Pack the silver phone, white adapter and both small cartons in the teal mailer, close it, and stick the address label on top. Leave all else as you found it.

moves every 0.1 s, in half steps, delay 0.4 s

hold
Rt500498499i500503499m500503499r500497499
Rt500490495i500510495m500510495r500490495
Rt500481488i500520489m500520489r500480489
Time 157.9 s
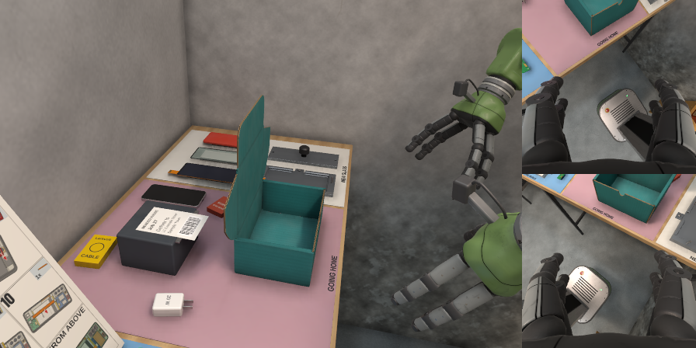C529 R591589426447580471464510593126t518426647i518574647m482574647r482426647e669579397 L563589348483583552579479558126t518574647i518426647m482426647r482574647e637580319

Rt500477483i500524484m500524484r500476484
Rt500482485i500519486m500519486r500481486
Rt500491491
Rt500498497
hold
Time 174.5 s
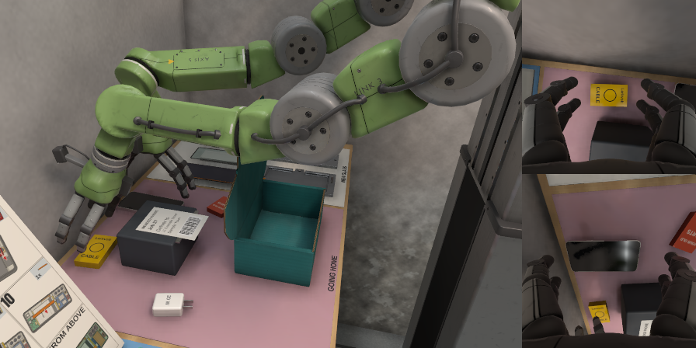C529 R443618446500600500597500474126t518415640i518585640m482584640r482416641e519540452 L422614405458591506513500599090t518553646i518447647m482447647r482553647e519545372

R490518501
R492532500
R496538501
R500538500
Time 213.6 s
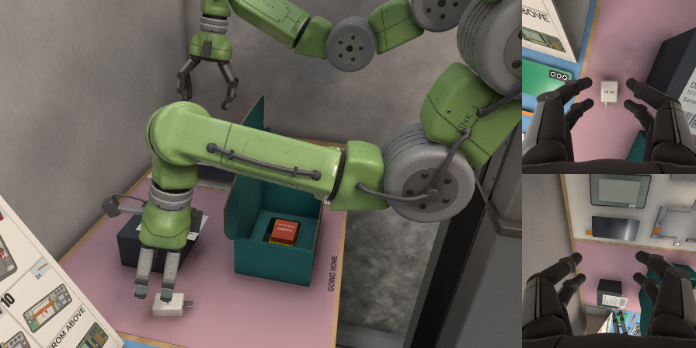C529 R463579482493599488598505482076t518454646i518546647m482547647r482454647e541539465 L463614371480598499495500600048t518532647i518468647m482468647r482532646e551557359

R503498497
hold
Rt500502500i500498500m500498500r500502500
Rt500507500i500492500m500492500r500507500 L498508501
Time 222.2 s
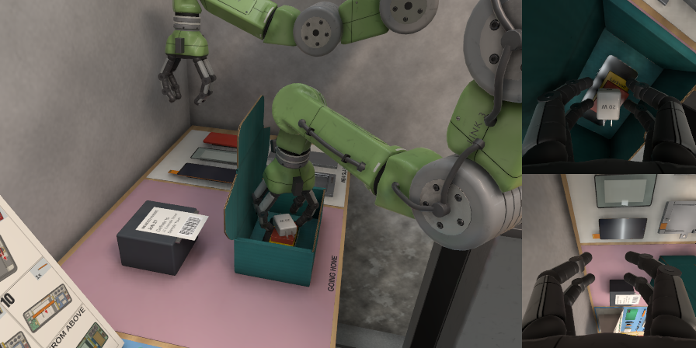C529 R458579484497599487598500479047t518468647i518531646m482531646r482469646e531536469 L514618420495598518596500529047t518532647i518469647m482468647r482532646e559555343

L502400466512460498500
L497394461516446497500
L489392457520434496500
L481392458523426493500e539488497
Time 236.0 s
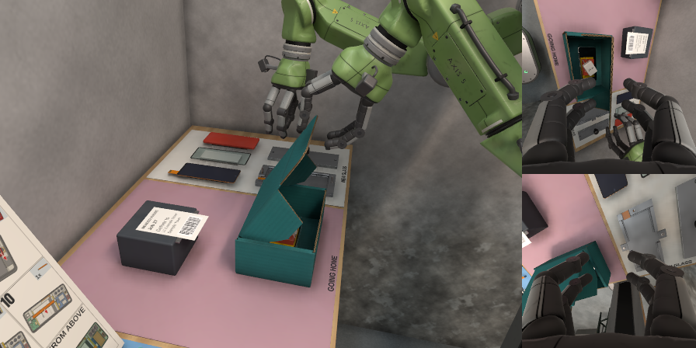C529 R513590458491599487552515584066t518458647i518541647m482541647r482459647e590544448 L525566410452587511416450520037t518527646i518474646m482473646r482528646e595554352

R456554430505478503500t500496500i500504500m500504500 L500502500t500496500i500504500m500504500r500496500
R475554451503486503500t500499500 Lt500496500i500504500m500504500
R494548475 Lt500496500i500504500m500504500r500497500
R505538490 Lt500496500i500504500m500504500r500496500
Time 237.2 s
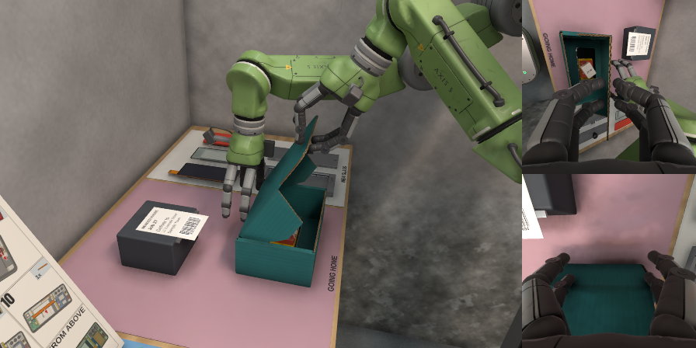C529 R494614430495600496522505597112t518436646i518564647m482564647r482436646e574542438 L522570410452587511415451520007t518511646i518488646m482487646r482516646e595555352

Lm500505500r500496501
Rm500501499 L504500501m500499500r500496501
Li500499500m500499500r500496501
Lt500498499i500502499m500503499r500498499
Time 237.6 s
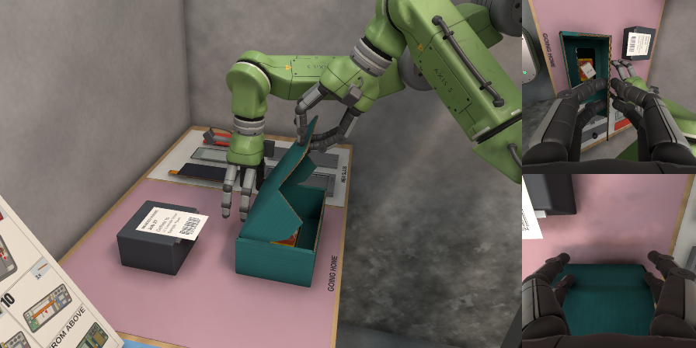C529 R494614430495600496522506597112t518436646i518564647m482564647r482436647e574542438 L522570410452587511415451520000t518508647i518492647m482491647r482512646e595555352

Lt500493497i500511495m500512495r500490495
Rr500501500 Lt500487494i500519490m500520490r500482490
L506500498501500502500t500485492i500522488m500523487r500478487
R504498499r500500499 L510502497502500508500r500478488
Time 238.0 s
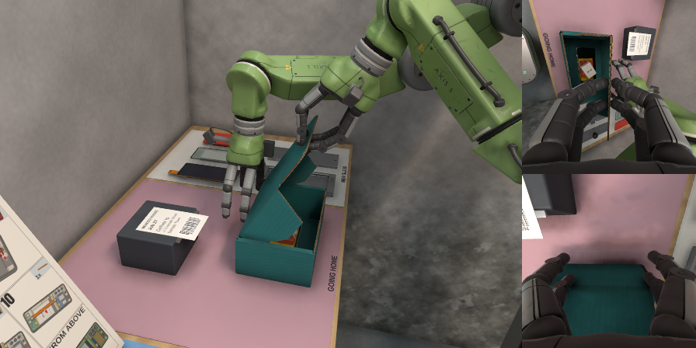C529 R494614430495600495522506597112t518436646i518564647m482563646r482436647e574542438 L523570410452587511415451520002t518510647i518491647m482491647r482509647e595555352

R506498498 L517508495504500513500t500486493m500522488r500479489
R506498498 L525516492505500522500i500520489
R508498498 L529520493507500529500
R510498497r500499500 L531524493508500533500
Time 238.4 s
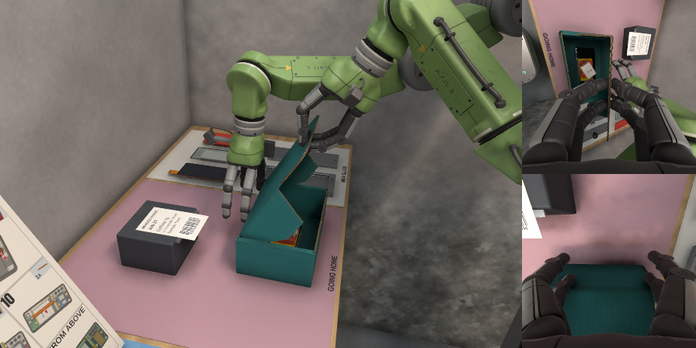C529 R494614430495600495522506597112t518436646i518564647m482564646r482437647e574542438 L523571410450586511416449519000t518508646i518494646m482494646r482507646e596556351

R510498497 L527526492508500533500
R510500497m500500501 L523530493508500533500
R510500497 L522534495508500533500
R511500496r500498500 L520538496508500533500
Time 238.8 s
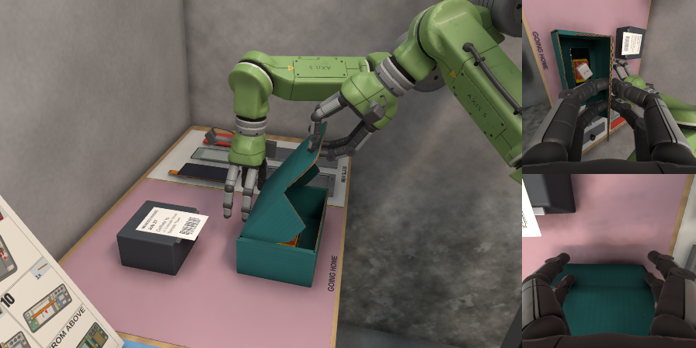C529 R495614430495600496523505597112t518436646i518564647m482564646r482437647e575543438 L528574409435574515428433517000t518508646i518495645m482494646r482507646e605558338

R513502496m500499500 L513542496507500531500
R516502497 L511546496507500531500
R518502497r500497499 L506548500507500529500
R519502494 L501546502506500525500
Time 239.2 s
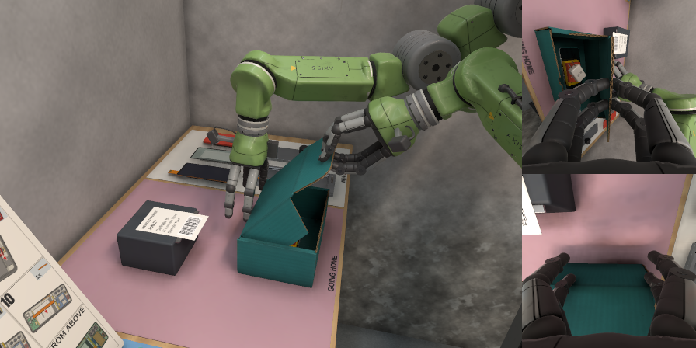C529 R496614430494600496523505597112t518436646i518564647m482565647r482437647e576543438 L533579408419555519446417512000t518508646i518495645m482495645r482508646e607557324

R519502494 L498542501506500525500i500521488m500522488
R519502494r500496498 L496538501505500524500
R519498494500498494500 L492536502505500522500
R517488495501498489500m500499500 L488534502503498518500
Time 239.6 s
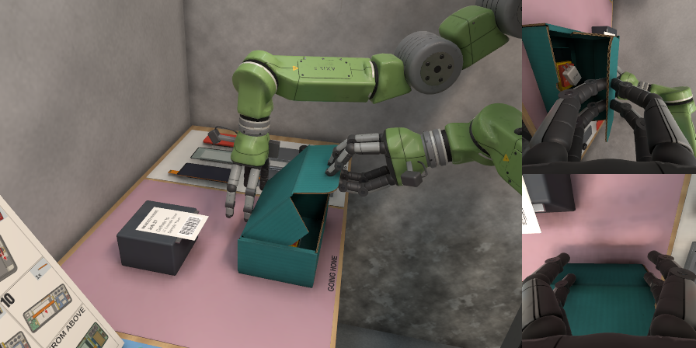C529 R496614430494600496523505597112t518436646i518564647m482564647r482437647e577544438 L535586407409535522466406508000t518507645i518494646m482494646r482507645e605557318

R517474495502496487500 L486530502500498513500t500488495i500524486m500525485r500479490
R521462494501496489500r500496499 L488524502500498506500
R529456487496494493500r500496499 L490518501499498502500
R538458482491490497500
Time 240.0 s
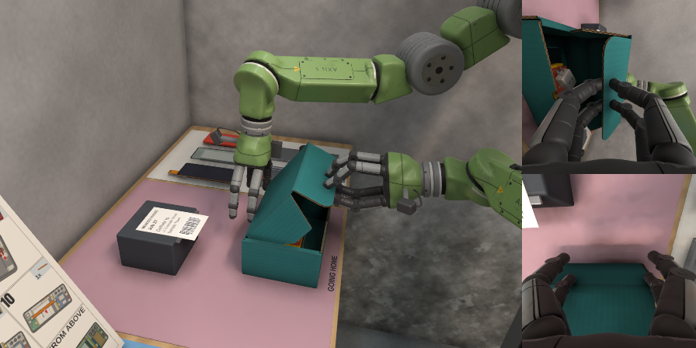C529 R498613429497600497523504597112t518436646i518564647m482564647r482437647e577543438 L534592408404517523483402503000t518506645i518491647m482491648r482509645e604558320

R535458479487488500500m500501500 L494514500
R535460477485486500500
R530464476485486500500r500500501 L492510500
R525474480487488500500m500496501r500501501
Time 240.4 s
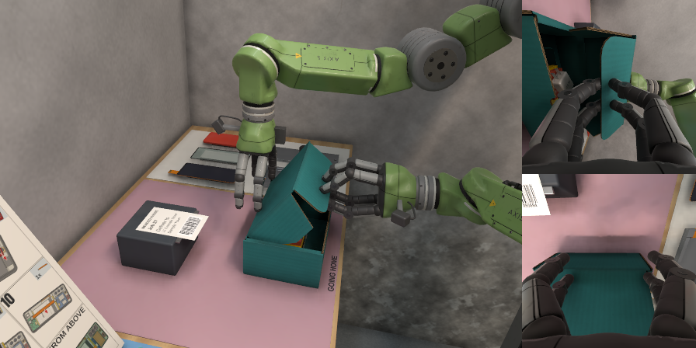C529 R502604427500600495521505598112t518436646i518564647m482563647r482434646e579542438 L533594408403510523490401502000t518506645i518491648m482491648r482509644e604559323

R516484485m500493502
R510496493498494499500m500494501r500501500
Rm500494501r500501500
Rm500495501r500501500
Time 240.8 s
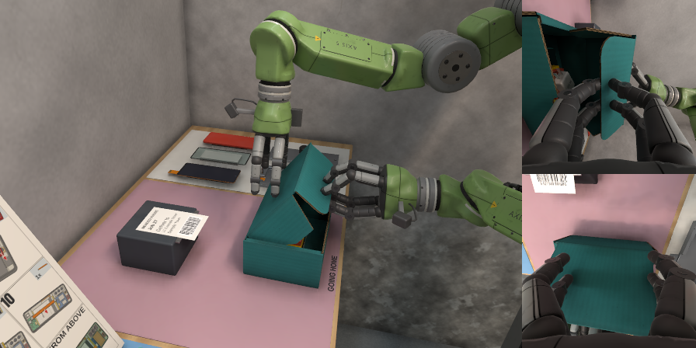C529 R508595422498599485513515598112t518436646i518564647m482567646r482434646e585543438 L533594408403511523490401502000t518506644i518490648m482490648r482509644e604559323

hold
R506506500t500505500i500495500m500493500r500507500 L490506501498500492500t500494498i500514494m500514494r500489496
R507508502t500510500i500489500m500488500r500512500 L490506501496500489500t500501500i500501500m500501500r500499500
R509508508t500508500i500497500m500497500r500506501 L490508503495500485500i500499500m500499500r500501500
R509508514500500500500t500503501i500494501m500491502r500511503 L492508502494500479500t500502500i500500499m500500499r500502500
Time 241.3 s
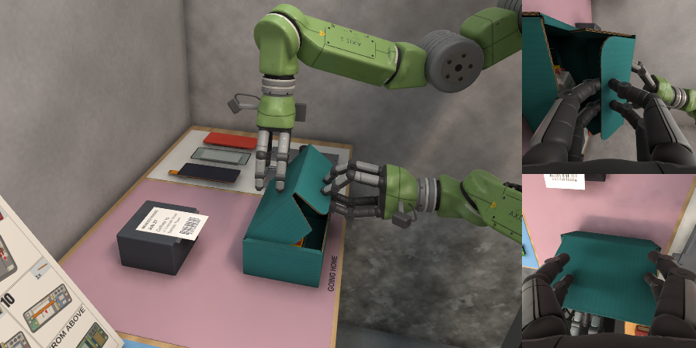C529 R508594422498599485512516598112t518436646i518564647m482564646r482434646e585543439 L533594408403511523489401502000t518506644i518490648m482491648r482509644e604559323

R509508514t500508502i500485502m500483502r500520503 L494508502492500475500t500503501i500501498m500501498r500503501
R508508512502500501500t500514501i500475500m500475500r500529501 L494510502494500473500t500504501i500501498m500501498r500504501
R511508507t500515500i500477499m500476499r500528499 L497514503494500473500t500511503i500495497m500495497r500512503
R511510503502498501500t500514498i500481497m500480497r500525497 L499516502493500471500t500514503i500497496m500497496r500514503
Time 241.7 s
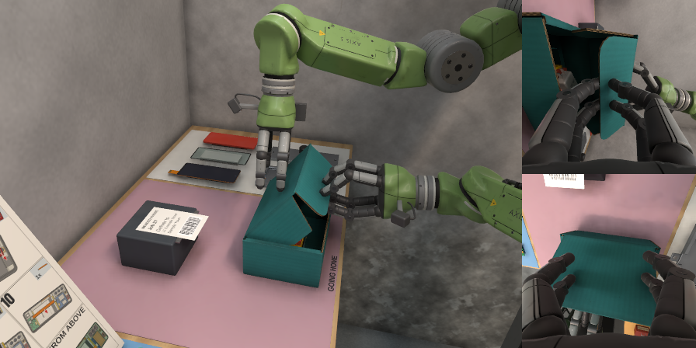C529 R509594423498599484511516598097t518445646i518557647m482557646r482438646e586543439 L532595408404517523483402504005t518506644i518485650m482485650r482509643e604559322

R513512500503498503500t500491499i500516499m500519499r500489499 L501516502493500471500t500514503i500499496m500499495r500515503
R515512500504498505500m500526500r500480500 L504516501491500471500t500511503i500500499m500500498r500512503
R518512499504496505500r500476499 L506518498491500471500t500504501i500501500m500501500r500505502
R519512494504496505500m500514498r500481498 L506518500493500471500t500499501i500501501r500498501
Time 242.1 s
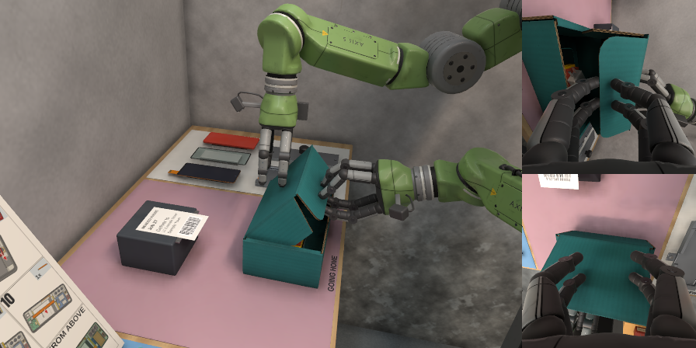C529 R510594425497599485512515598058t518459648i518533647m482533647r482461647e588544439 L533598408409535522466406508017t518513644i518480648m482480648r482515644e606558321

R517512493504498507500m500503499r500486498 L506516500494500473500t500497500m500501501r500496500
R515512495504498507500m500499500r500492499 L506518500495500476500r500496500
R514512498504498507500i500501500m500497501r500502501 L506518498496500480500t500494498i500509497m500508498r500492497
R514512498504498507500m500496501r500508501 L506518498495500485500t500489496i500517494m500517494r500484494
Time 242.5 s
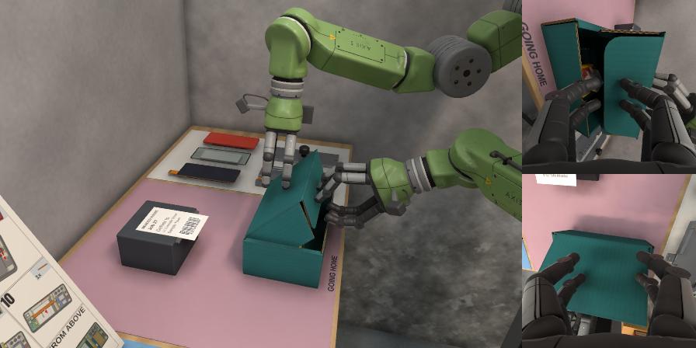C529 R512596425493599487509514599085t518449647i518550647m482554647r482448646e592546439 L534602408418554520447416513026t518522646i518480646m482480646r482524646e607558323

R513512496504498505500m500496501r500510501 L504518501496500489500t500490497i500517494m500516494r500485495
R511510496504500505500m500495501r500509501 L504516501t500498500i500506498m500506498r500494499
R510510499504500505500r500507501 L506514498499500496500t500513505i500487505m500487505r500511505
R510512499504500505500m500496500r500506501 L506510498t500512504r500515506
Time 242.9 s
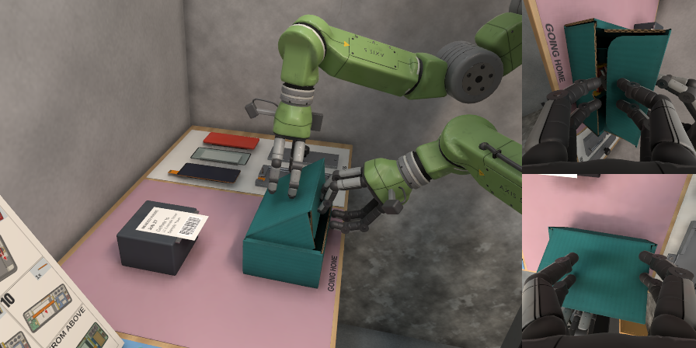C529 R514598424488599490507511599087t518449647i518551647m482556646r482439645e598548439 L536606407428567518435426515014t518515645i518485645m482485645r482516645e608558325

R510512497503500503500m500496500 L506506498t500511504r500515505
R508512500503498503500r500506501 Lt500508502r500512503
R506510500r500506501 L500500500t500507502r500511502
hold
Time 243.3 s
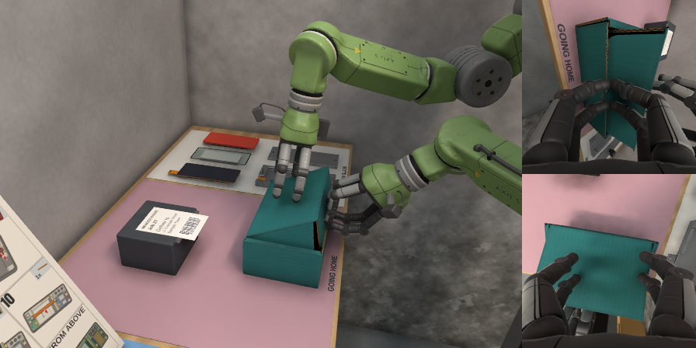C529 R516600424484598493506508599087t518448647i518552647m482553647r482446646e601550439 L537610407431570517432429517008t518512645i518488645m482488645r482511644e608558325

Rr500506501
Lr500508501
Rr500507501
R506510500502500499500 L499496502
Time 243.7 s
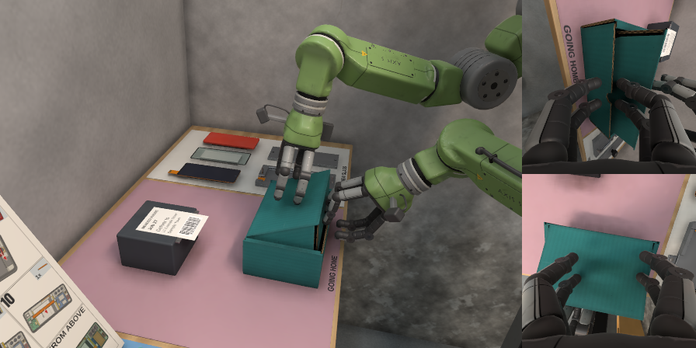C529 R516600423482598493505508600087t518448647i518552647m482551646r482447646e603550439 L538611406431570517432429517022t518519647i518481647m482481647r482519647e608558324

R508514500502500501500 L504494501
R513520500506500505500m500499501 L512490498
R515526500509500508500 L520486498r500506501
R514528498509500510500 L520482498t500502500r500505501
R514528498508500512500 L518478497t500498499r500501500
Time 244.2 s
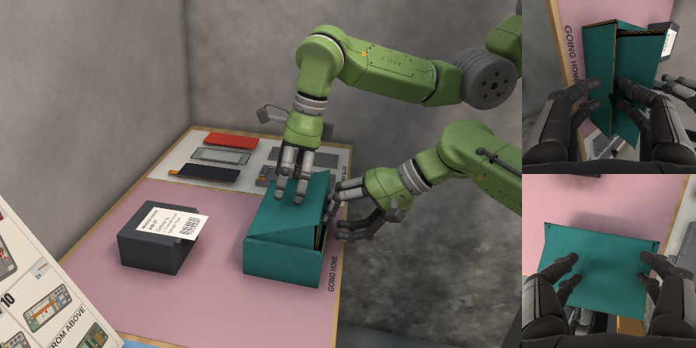C529 R516601423482598494506508600087t518448647i518552647m482551646r482447646e603550439 L539611406431570517432429517023t518520647i518481647m482481647r482520647e608558324

R510524499505500511500m500501500r500501500 L513474496t500497499r500495499
R508518500r500499500 L510472499t500497500r500494499
R504504501501500502500r500496500 L510474497t500498500r500495499
R503486503m500501500r500495500 L508474498
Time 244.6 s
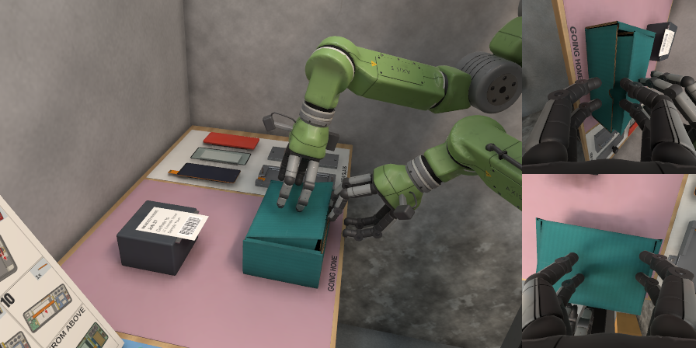C529 R518605423476597499505502600087t518448647i518552647m482550647r482452647e609553439 L542608406431570517432429517025t518523647i518481647m482481647r482526648e607557321

R503468518499502502500 L498476499r500498500
R504458541497506505500r500498499 L480480498
R507460565495512506500 L453488498499500498500
R509466585494514508500 L422496497
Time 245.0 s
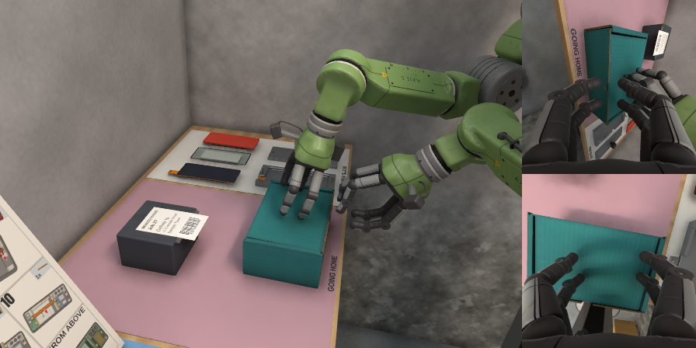C529 R519607423473596501505500600087t518448647i518552647m482551647r482451647e611553439 L545602405431570517432429517022t518519647i518481647m482481647r482520647e607556320

R511476597494516508500 L396500496
R509480598494516506500 L386504495500500500500
R506484582495514504500 L382506496499500498500
R505488557499510502500 L379506495
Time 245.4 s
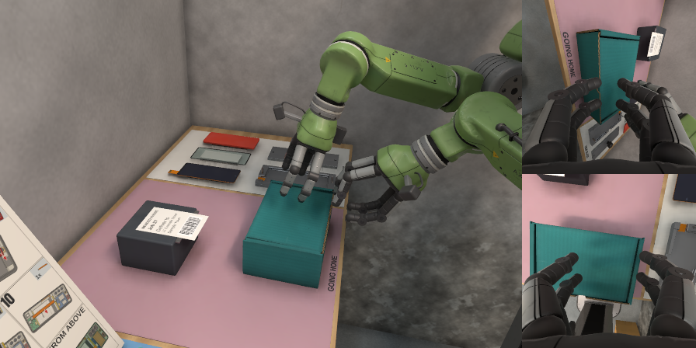C529 R520599433469595500511503599087t518448647i518552647m482551647r482448646e616553441 L537599404432571517431430517022t518519647i518481647m482481647r482519647e610557324

R504492532501506502500 L381508495
R502496512 L383512494499500502500
L389522494499500504500
L402534494500500508500
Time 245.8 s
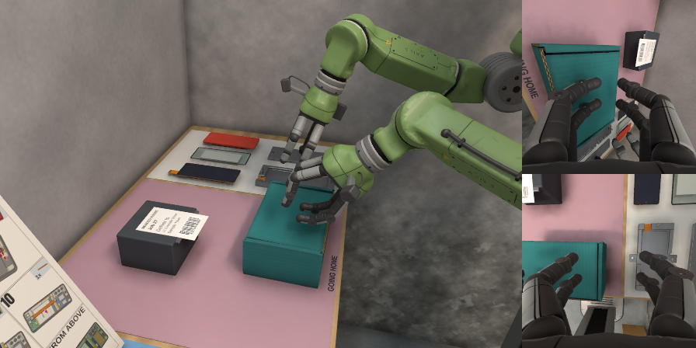C529 R522595452465594499521509597087t518448647i518552647m482551647r482448646e618552442 L513600404433572517430431517022t518519647i518481647m482481647r482519647e607560340

L423538494503498510500
L451534496503496510500
L477524499502498508500
L494510500
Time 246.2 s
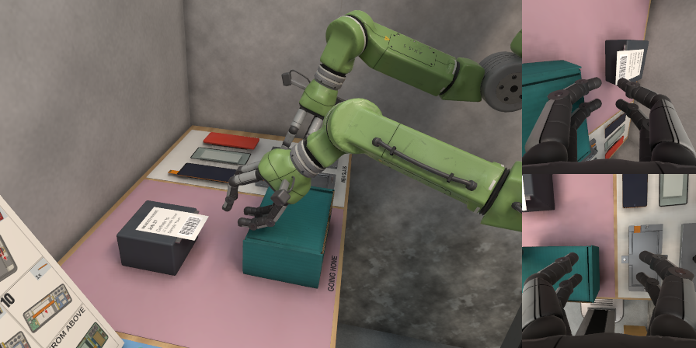C529 R522595455464593500522509597087t518448647i518552647m482551647r482448646e618552443 L485605403431570517432429517022t518519647i518481647m482481647r482519647e593560350

L502502499
hold
hold
hold
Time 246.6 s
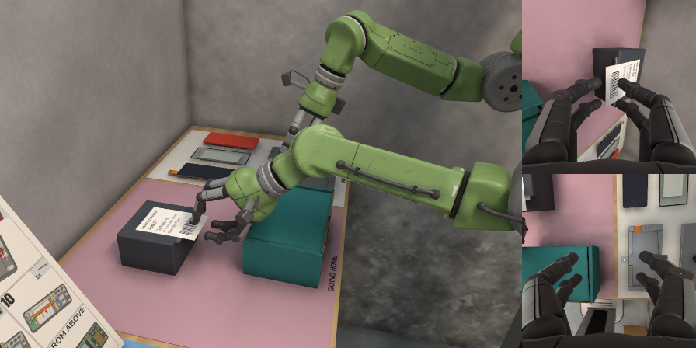C529 R521595455464593500522509597087t518448647i518552647m482551647r482448646e618552442 L478611402428567517435426515022t518519647i518481647m482481647r482519647e589560352

hold
R502498499 L500500500
hold
L499498498
hold
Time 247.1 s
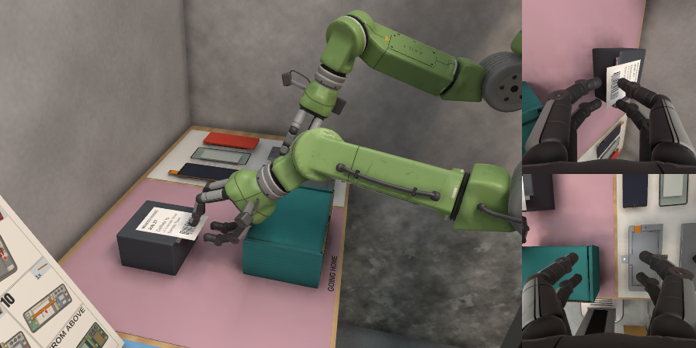C529 R522595455464593500522509597087t518448647i518552647m482551647r482448646e618552443 L478611402428567517435426515022t518519647i518481647m482481647r482519647e589560352

hold
Rt500503500i500497500m500498500r500503500 L498502501t500497500i500503500m500503500r500497500
Rt500509500i500491500m500493500r500509500 L496504501t500494500i500505500m500505500r500494500
Rt500512500i500488500m500489500r500513500 L492508502500498500500i500505500m500505500
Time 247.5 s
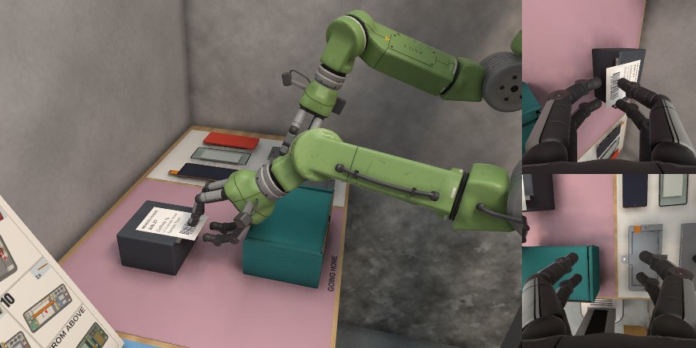C529 R522595455464593500522509597087t518448647i518552647m482551647r482448646e618552443 L478611402428567517435426515022t518519647i518481647m482481647r482519647e589560352

Ri500488500m500489500r500513500 L489510504t500494500i500506500m500505500r500494500
Rt500505500i500488500m500489500r500512500 L487510504t500494500i500506500m500505500r500494500
Rt500503500i500488500m500488500r500512500 L489506504t500494500i500506500m500505500r500494500
Rt500508500i500488500m500488500r500512500 L494504502t500494500i500506500m500505500r500494500
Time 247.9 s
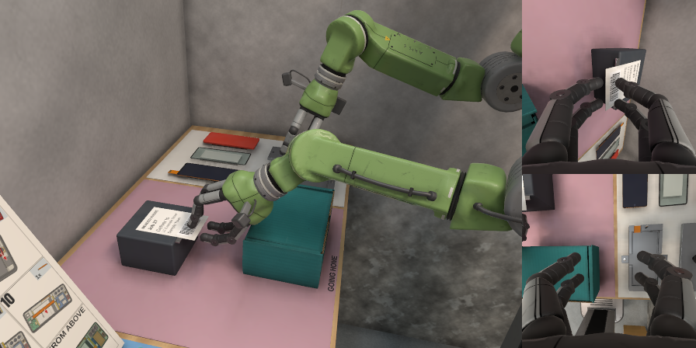C529 R522595455464593500522509597072t518457647i518544647m482545647r482456646e618552443 L477612403428567517435426515013t518514647i518485647m482485647r482514647e588560353

Rt500512500i500489500m500488500r500510500 L496506499t500501500i500503500m500506500r500499500
Rt500512500i500495500m500494499r500505500 L498506499t500497498i500506497m500505497r500495497
R500500500t500506500i500496500m500495500r500503500 Lt500494497i500511495m500510495r500491496
Rt500501500i500499500m500498500r500501500 L498504499t500493497i500511495r500488495
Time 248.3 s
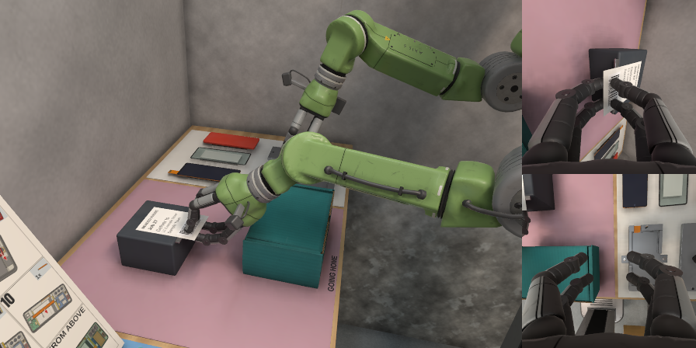C529 R522594454464593500522509597046t518466647i518528647m482530647r482472646e618552443 L474613403427566517435425515001t518507647i518490648m482490648r482509647e585560354

Rt500504499i500493499m500492499r500507499 Lm500510496r500489496
Rt500503500i500499500m500499500r500501500 L502502499i500511495
Rt500504499i500496499m500496499r500504499 L502500499r500490496
Rt500500501i500502500m500502500r500498500 L504494499
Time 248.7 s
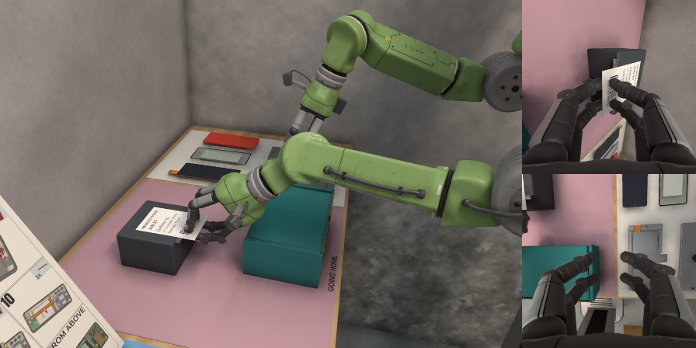C529 R522595455464593500522509597033t518474647i518523647m482524647r482476646e618552443 L474613403427566517435425515000t518506646i518491647m482491647r482508646e585560355

Rm500502500 L506486498
Rr500498501 L508476498
L511466496
Rt500500499 L519454494i500507497m500506497
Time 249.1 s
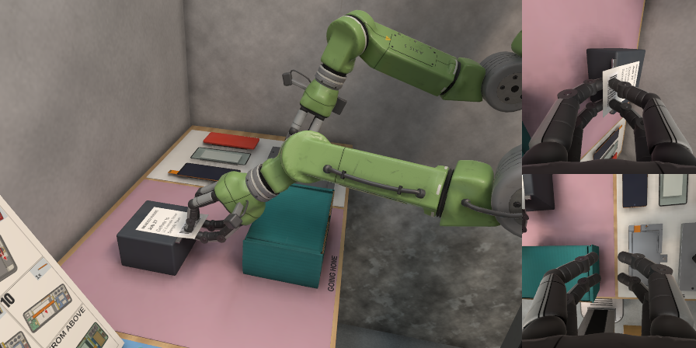C529 R522595455464593500522509597027t518478646i518520646m482520646r482479646e618552443 L474612403427566517435425515000t518506646i518493646m482493646r482507646e585560355

L522446495
L524440495
L528440496501500502500
L540448500502500506500
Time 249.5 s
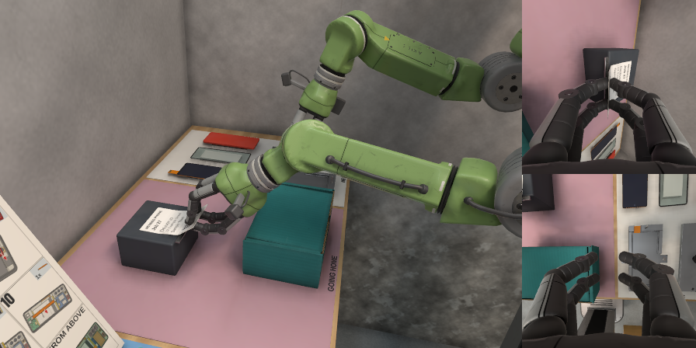C529 R522595455464593500522509597029t518477647i518522646m482523646r482477647e619552442 L476604403427567517435426515000t518506646i518494646m482494646r482506646e587560353

L552460507503500510500
L569472514503502516500
L581484519504502520500
L586494522504502520500
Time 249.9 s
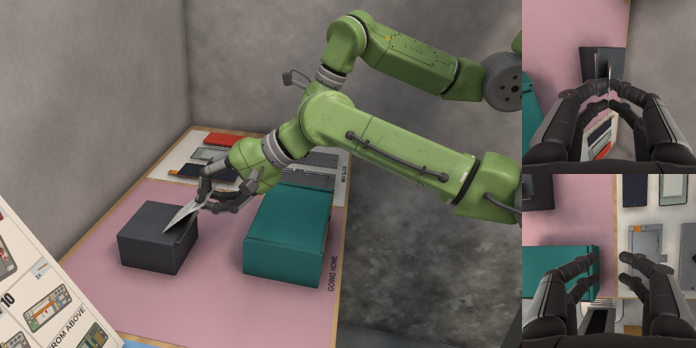C529 R522595455464593500522509597029t518477646i518522646m482523646r482477647e618552442 L482593402426565517436424514000t518506646i518494646m482493646r482506646e593560350

L586498522505502517500r500493497
L587500524504502513500
L587504524
L582504523
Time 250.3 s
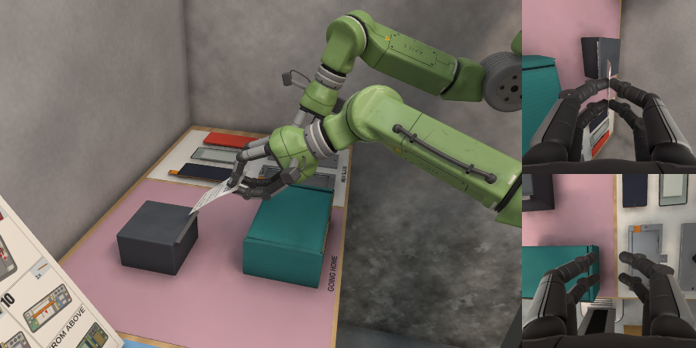C529 R522594455464593500522509597029t518477646i518522646m482523646r482477647e619552443 L500589407418554519448416513000t518506646i518494646m482493646r482506646e604560342

L575504521
L557504516
L539504511
L520502504
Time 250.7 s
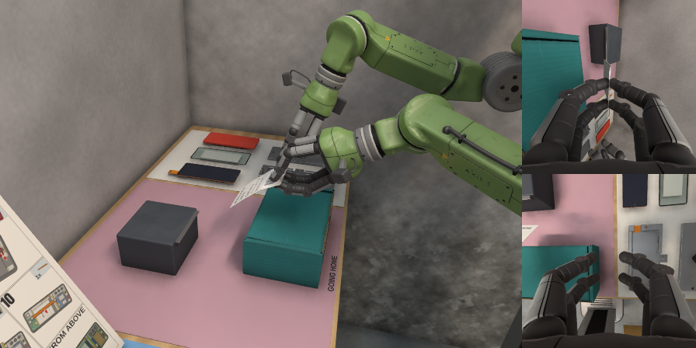C529 R522595455464593500522508597029t518477646i518522646m482523646r482477647e618552443 L518589412416550521452413512000t518506646i518494646m482493646r482506646e608559332

hold
L502500499
hold
hold
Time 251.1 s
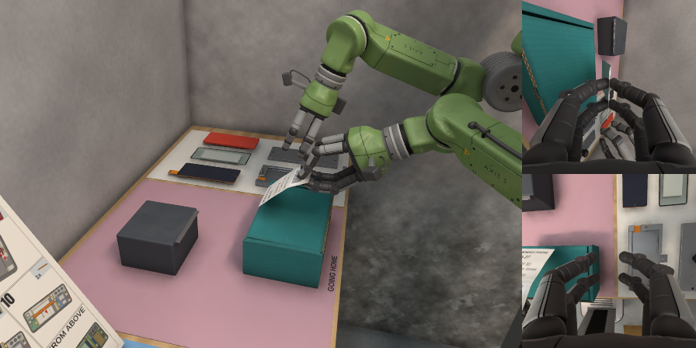C529 R522595455464593500522509597029t518477646i518522646m482523646r482477647e618552443 L525590414416550521451413512000t518506646i518494646m482493646r482506646e607559330

L502504499
R501498498 L502508499
R495500489499504496500 L502516499501502502500
R487502477497506490500 L502522499
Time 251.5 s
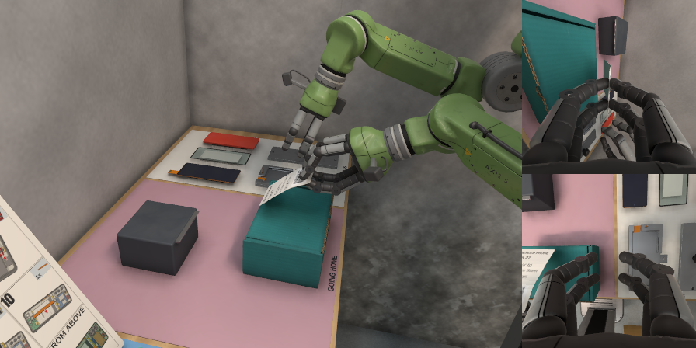C529 R522595455464593500522509597029t518477646i518522646m482523646r482477647e618552443 L525590414416550521451414512000t518506646i518494646m482493646r482506646e607559330

R474504458495512483500 L502524499
R465506440493516477500 L504524499
R461506428494514475500 L508526498
R463508421496510474500 L510524497
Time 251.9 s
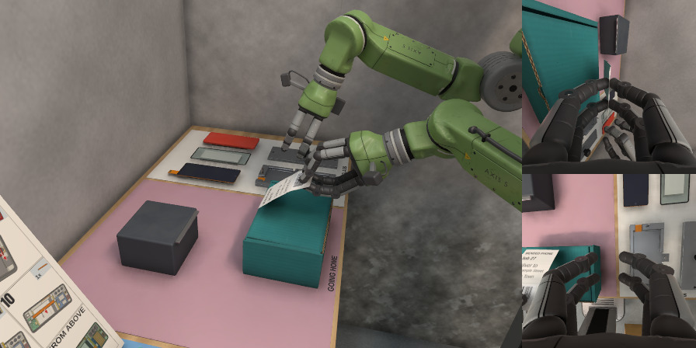C529 R520595452467595500525509596029t518477646i518522646m482523646r482477647e615552443 L525593414416550521452413512000t518506646i518494646m482493646r482506646e607559329

R473508418499502475500 L513522496
R483508417500494479500 L513522496
R494512420502486485500 L513522496
R502518430501482489500 L512520498
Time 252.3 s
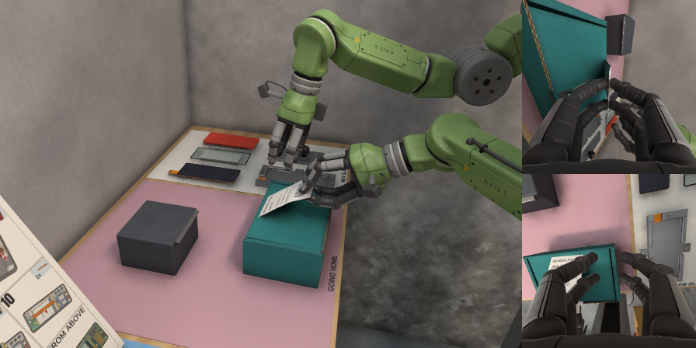C529 R513597438485599499536506593029t518477646i518522646m482523646r482477647e598548441 L526599414416550521452413512000t518506646i518494646m482493646r482506646e607559329

R506530450500484494500 L510516499
R508538470501490496500 L506510500
R507538488 Lt500493497r500494498
R505532496
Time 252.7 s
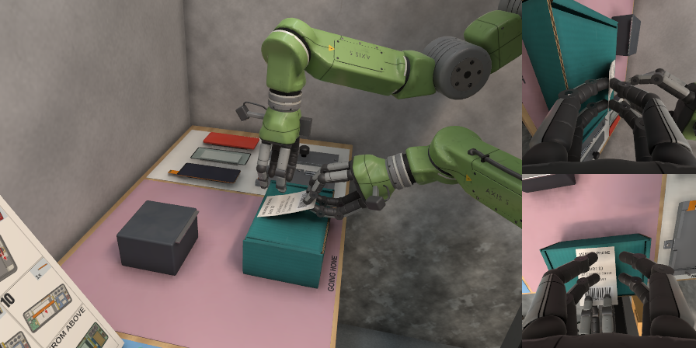C529 R511600421498600500529501596029t518477646i518522646m482523646r482477647e588545435 L528603413416550521452413512000t518506646i518494646m482493646r482506646e607559328

R504524501
R503514503
R505510503r500498501
R505510503
